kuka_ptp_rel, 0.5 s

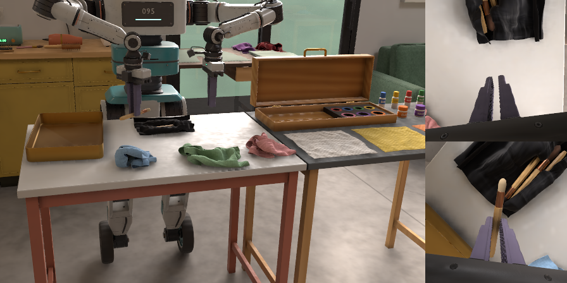R joints 102 27 -116 115 -88 67 -43, 372 -90 87, 0 0 -100, 78 63 0, 15. L joints 99 53 -110 126 86 -76 -17, 358 209 103, 0 0 -100, -100 -1 0, 10. Torso joints 387. Base. Camera 2111 -300 618, -90 27 -35, 27 96 3

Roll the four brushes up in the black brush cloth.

R: PTP_REL {A1 0.28, A2 6.75, A3 -1.60, A4 2.60, A5 -2.05, A6 0.13, A7 -22.51}
R: GRIP(11.0)
